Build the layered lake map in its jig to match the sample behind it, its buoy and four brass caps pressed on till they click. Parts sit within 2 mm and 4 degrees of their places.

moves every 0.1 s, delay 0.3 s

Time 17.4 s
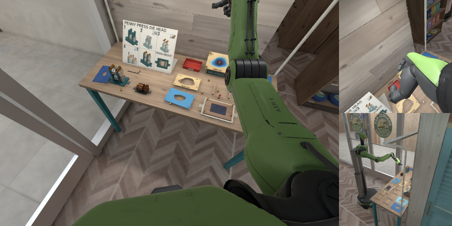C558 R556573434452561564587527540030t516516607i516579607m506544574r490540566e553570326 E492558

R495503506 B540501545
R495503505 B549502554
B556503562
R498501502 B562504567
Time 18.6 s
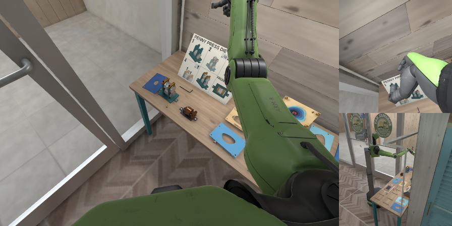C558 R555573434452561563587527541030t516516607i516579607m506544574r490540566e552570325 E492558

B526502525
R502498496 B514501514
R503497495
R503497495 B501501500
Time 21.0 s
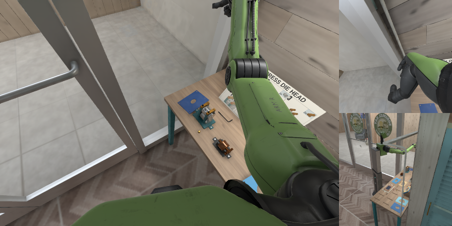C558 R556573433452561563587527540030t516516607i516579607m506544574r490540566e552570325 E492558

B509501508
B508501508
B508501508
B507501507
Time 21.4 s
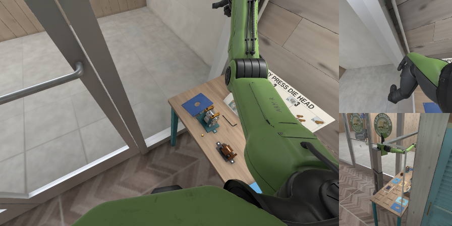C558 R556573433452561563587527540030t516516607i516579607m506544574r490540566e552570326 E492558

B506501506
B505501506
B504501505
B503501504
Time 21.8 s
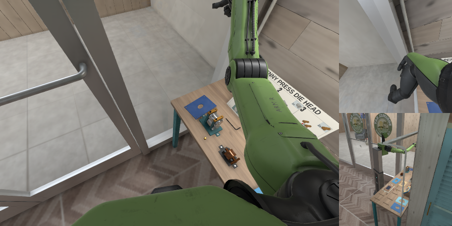C558 R556573433452561563587527540030t516516607i516579607m506544574r490540566e552570326 E492558

hold
B501501503
hold
B501501502
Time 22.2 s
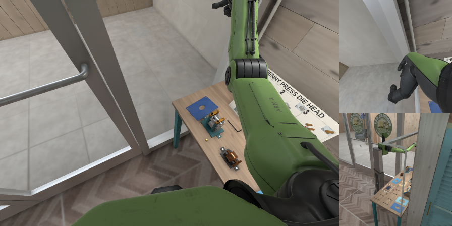C558 R556573433452561563587527540030t516516607i516579607m506544574r490540566e553570325 E492558

B502501503
B503501504
B504501504
B504501503
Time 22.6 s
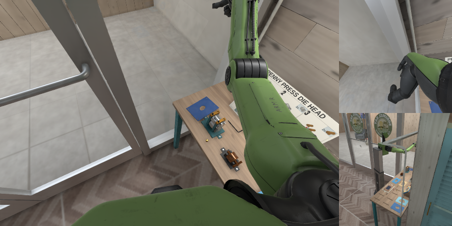C558 R556573434452561563587527540030t516516607i516579607m506544574r490540566e552570326 E492558

B505501503
B505501504
B505501504
B504501504
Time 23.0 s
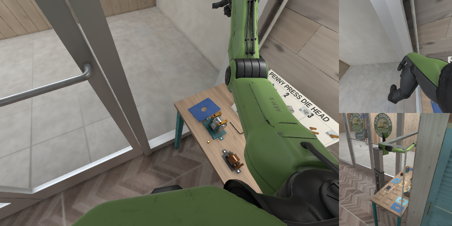C558 R556573433452561563587527540030t516516607i516579607m506544574r490540566e553570325 E492558

B504501504
B503501504
B502501503
B502501502
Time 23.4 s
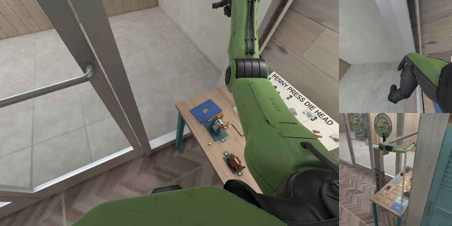C558 R556573433452561563587527540030t516516607i516579607m506544574r490540566e552570325 E492558

hold
hold
hold
hold
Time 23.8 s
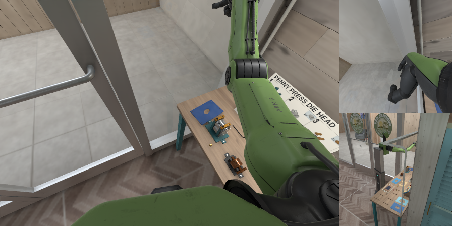C558 R556573433452561563587527540030t516516607i516579607m506544574r490540566e552570325 E492558

R500500500500500500500 B500500500
hold
hold
Rt501500500
hold
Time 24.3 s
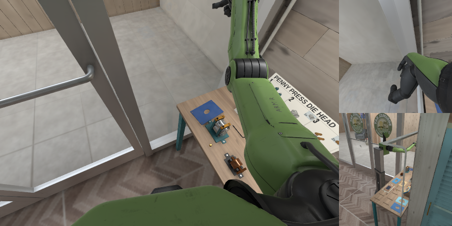C558 R556573434452561563587527540030t515516607i516579607m506544574r490540566e552570326 E492558

hold
Rt501499500
hold
hold
Rt501500500
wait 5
R502505496499502501500
R505511490499504502500
R509521480498508505500
R512529471497512507500
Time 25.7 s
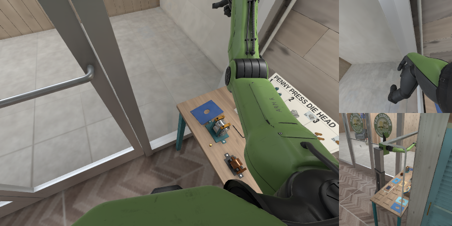C558 R556573433452561564587527540030t516516607i516579607m506544574r490540566e552570326 E492558

R513534463497513507500t499500500
R513535460497514507500
R511535459497514507500
R510534458497514507500
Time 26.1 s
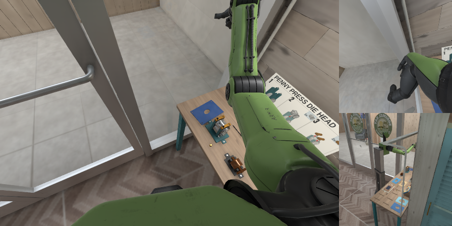C558 R560583424456559568590535527030t517515607i516579607m506544574r490540566e555581321 E492558

R509533457497514506500
R508533456497514506500
R508532455497514506500
R507530454497514506500
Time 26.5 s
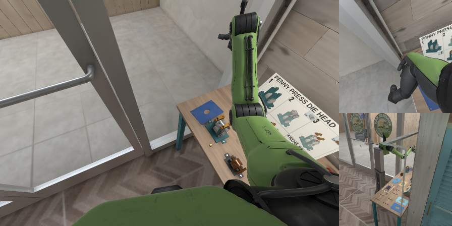C558 R566597406465558574589544507030t516516607i516579607m506544574r490540566e562599309 E492558

R507529454497514505500
R506529453497514505500
R506529453497514505500
R506529453497514505500
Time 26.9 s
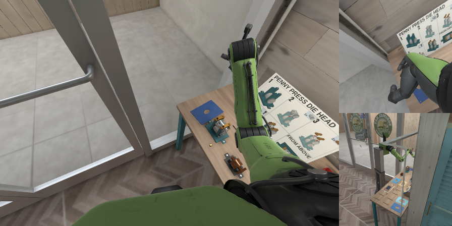C558 R569610387476558578585552487030t516516607i516579607m506544574r490540566e567611295 E492558

R505529453497514505500
R504528453497514505500
R504527453497514504500
R504525455497514504500
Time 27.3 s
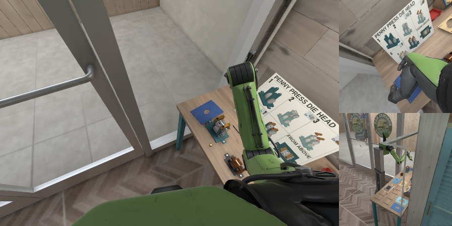C558 R573622368488559580576556469030t516516607i516579607m506544574r490540566e573618280 E492558

R503518465498510503500
R501511478499506502500
R500506491499503501500
R500502498
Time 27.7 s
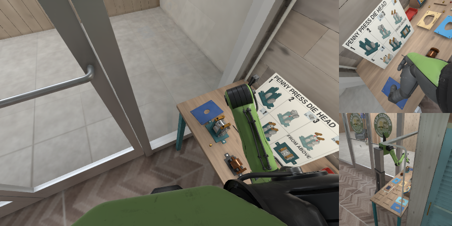C558 R575633348501562579565559452030t516516607i516579607m506544574r490540566e577623264 E492558

hold
hold
B501500501
B509500508
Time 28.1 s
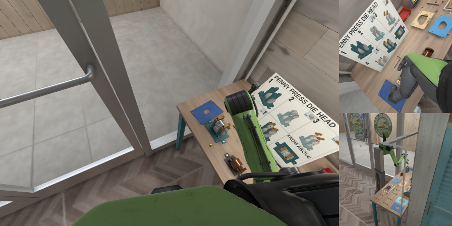C558 R575635344503562578562560450030t516516607i516579607m506544574r490540566e578623259 E492558

B523500522
R498501504 B538501536
B549502546
B555502552
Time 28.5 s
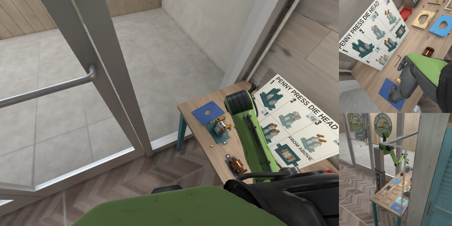C557 R575635345503562578562560450030t516516607i516579607m506544574r490540566e578623259 E492558

B556502552
R499499498 B550502548
B539501539
B525500525
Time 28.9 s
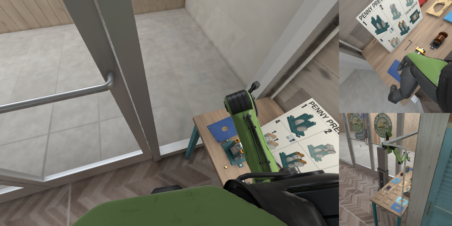C558 R575635344503563578562560449030t516516607i516579607m506544574r490540566e579623254 E492558

hold
R502499494
R502498494
hold
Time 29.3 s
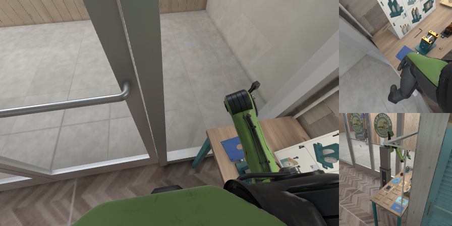C558 R575636344503563578562559449030t516516607i516579607m506544574r490540566e579623257 E492558

hold
hold
hold
hold
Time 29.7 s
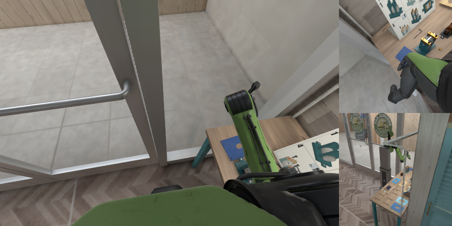C558 R575635344503562578562560450030t516516607i516579607m506544574r490540566e578623260 E492558

R503505499498501500500
R505513501495502500500
R510526503490504500500
R514536502486507500500
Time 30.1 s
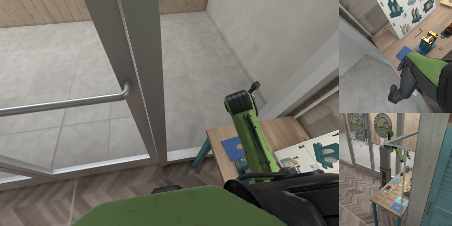C558 R575635344503563578562559449030t516516607i516579607m506544574r490540566e578623259 E492558

R516539500484508501500
R516539498484507501500
R515538496484507501500
R515537494484507501500
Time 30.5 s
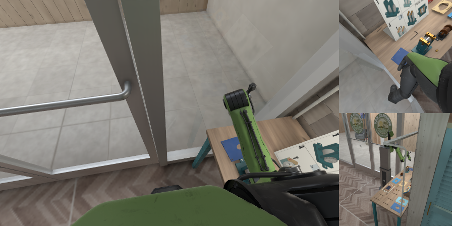C558 R580648344509574566558550436030t516516607i516579607m506544574r490540566e576623262 E492558

R515535492484507501500
R515533490484507501500
R514531487484507501500
R513529485485507501500
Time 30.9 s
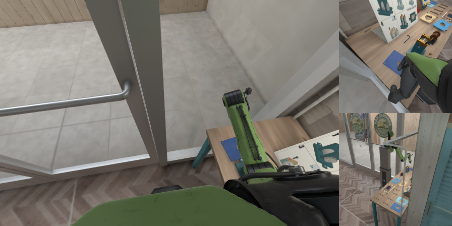C558 R587665342513588546550534420030t516516607i516579607m506544574r490540566e573623268 E492558

R511526483485507501500
R510523483485507502500
R509520482485507502500
R508516482486507502500
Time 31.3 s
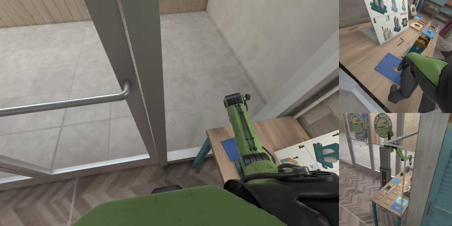C558 R593678335515596523541515410030t516516607i516579607m506544574r490540566e571622275 E492558

R506511486490505502500
R503506491494503501500
R501502495
R500500497499500500500
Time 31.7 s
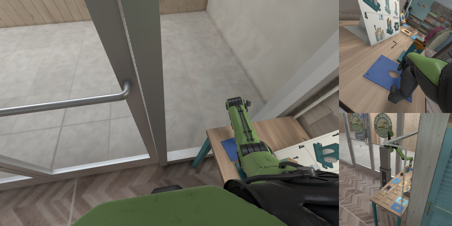C558 R597687327514599500531496405030t516516607i516579607m506544574r490540566e569619282 E492558

hold
hold
R501503502
R501508503500500501500
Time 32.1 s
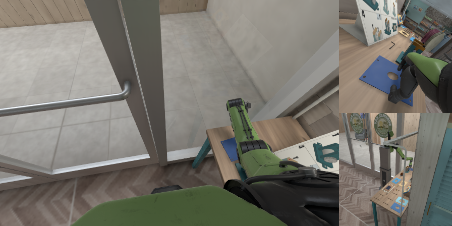C558 R597688325513599496530493405030t516516607i516579607m506544574r490540566e569618284 E492558

R501513505501500502500
R501516506502500503500
R502516505
R501514503502500502500
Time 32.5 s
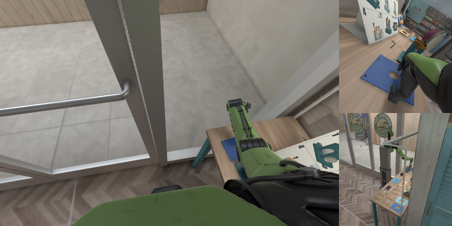C558 R597690326512599497530493405030t516516607i516579607m506544574r490540566e569617286 E492558

R501511502501500502500
R500509500501500502500
R500506500
R500504500
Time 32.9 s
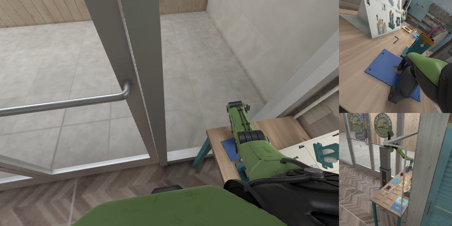C558 R598697327508600499530497405030t516516607i516579607m506544574r490540566e567614291 E492558

hold
hold
hold
Rt501502500i500496500
